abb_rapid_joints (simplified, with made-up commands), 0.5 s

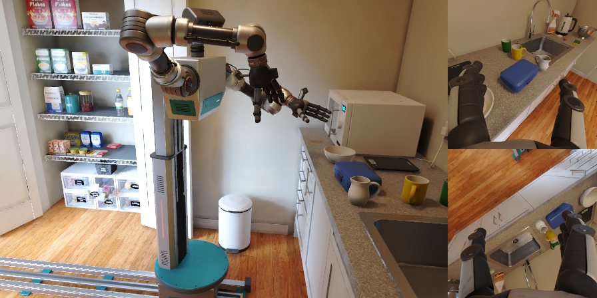R joints -6 119 10 107 -52 69 121, 469 -387 1283, 20 23 -95, 22 94 27, 126, tips 0 -75 145, 23 74 147, 0 74 147, -23 74 147. L joints 48 42 -71 127 1 -52 152, 614 66 1162, 80 -52 -31, -54 -84 0, 126, tips 0 76 145, 23 -74 147, 0 -74 147, -23 -74 147. Torso joints 812. Base. Camera 666 -1428 1493, -30 90 -32, 95 32 1
T_ROB_R: MoveAbsJ [-6.1,119.0,9.9,106.6,-52.3,69.1,121.3], v10, fine, tool0;
T_ROB_R: g_MoveTo 126.1;
T_ROB_R: Set_thumb [0.0,-75.3,145.1];
T_ROB_R: Set_index [23.0,73.6,146.7];
T_ROB_R: Set_middle [0.0,73.6,146.7];
T_ROB_R: Set_ring [-23.0,73.6,146.7];
T_ROB_L: MoveAbsJ [48.4,41.5,-70.6,127.1,1.5,-51.9,151.7], v10, fine, tool0;
T_ROB_L: g_MoveTo 126.1;
T_ROB_L: Set_thumb [0.0,75.7,144.9];
T_ROB_L: Set_index [23.0,-74.0,146.6];
T_ROB_L: Set_middle [0.0,-74.0,146.6];
T_ROB_L: Set_ring [-23.0,-74.0,146.6];
Set_torso [811.9];
Set_base [0.0,0.0,0.0];

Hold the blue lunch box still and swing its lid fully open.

T_ROB_R: MoveAbsJ [10.4,98.9,-6.8,105.7,-53.0,57.0,124.8], v200, fine, tool0;
T_ROB_L: MoveAbsJ [48.5,41.5,-70.6,127.1,1.5,-52.0,151.7], v10, fine, tool0;
T_ROB_L: Set_middle [0.0,-74.1,146.5];
T_ROB_L: Set_ring [-23.0,-74.1,146.5];
Set_base [0.1,-0.1,0.0];
